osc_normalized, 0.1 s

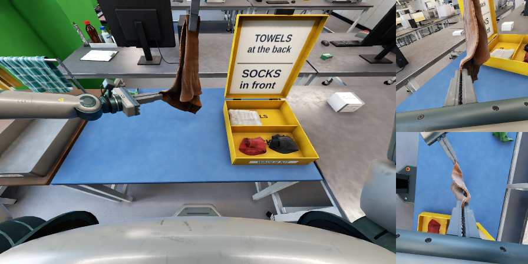R 655 19 504, 0 17 -99, 100 0 0, 3. L 608 180 258, 63 -70 -33, -75 -65 -6, 3. Base. Head 0 54. Camera 128 3 652, 58 0 -81, 0 -100 0

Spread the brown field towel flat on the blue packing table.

[0.017, -0.027, -0.023, 0.008, 0.006, -0.004, 0.98, 0.031, 0.031, 0.029, 0.049, 0.037, -0.069, 0.99, 0.000, 0.000, 0.000, 0.000, 0.000]
